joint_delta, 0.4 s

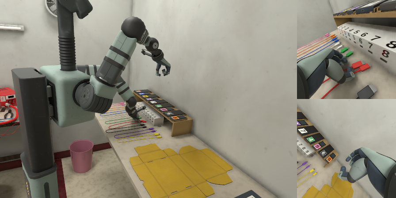R joints 157 12 43 96 53 -25 0, 536 -118 404, 1 4 -100, 98 -21 0, 11, tips 14 23 90, 14 56 91, 5 37 62, -9 34 55. L joints 96 -8 29 76 56 19 81, 600 130 6, 47 -18 -86, -36 -93 0, 9, tips 15 -24 91, 15 -55 91, 6 -37 63, -8 -33 55. Torso joints 751. Base. Camera -264 -859 647, 65 68 -33, 74 -67 8

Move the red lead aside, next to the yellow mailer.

R500500500500500500500501t500500500i500500500m500500500r500500500 L488498495489493502494501t500500500i500500500m500500500r500500500 B500500500
